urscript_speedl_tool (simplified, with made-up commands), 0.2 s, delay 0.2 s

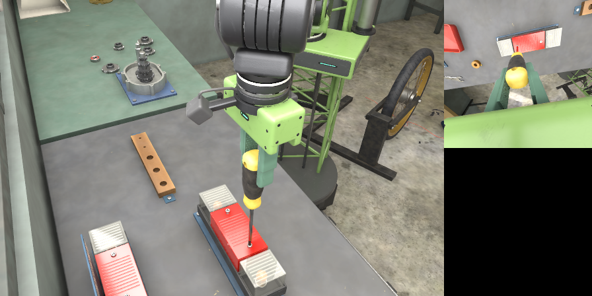R 49 386 402, 0 100 0, -49 0 87, 30. Base. Camera 1566, 0 64 77, 100 0 0

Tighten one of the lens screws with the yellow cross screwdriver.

speedl(in_tool([0.002, -0.007, 0.000, 0.00, 0.00, 1.52]), a=5)
rq_move(203)
set_base([0.000, 0.000, 0.00])
